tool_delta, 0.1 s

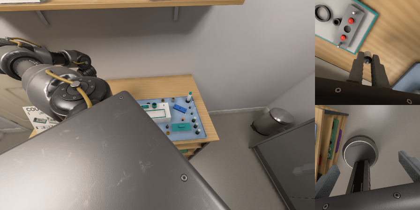R 409 341 -12, 0 100 0, 62 0 -78, 110. L -397 618 528, 0 100 0, 92 0 40, 15. Base. Head 52 54. Camera 734, 0 81 59, 100 0 0

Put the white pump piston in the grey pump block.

R500500500500500500500 L523453512500500502490 B500500500 E499500
